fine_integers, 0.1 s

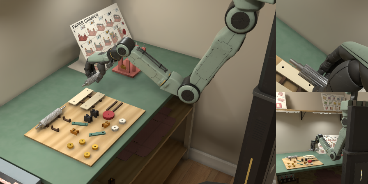R 686 188 126, 19 3 -98, 97 13 20, 24, tips 20 35 149, 27 78 150, 5 78 150, -16 77 145. Base. Camera -440 1326 1099, 50 -67 -55, -79 -62 3
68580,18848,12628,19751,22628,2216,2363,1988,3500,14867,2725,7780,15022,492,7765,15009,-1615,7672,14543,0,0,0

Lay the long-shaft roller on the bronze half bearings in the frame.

69425,13106,13916,19769,22592,2140,817,1788,5100,14367,2696,6693,14734,514,7344,14875,-1596,7410,14449,3,0,5
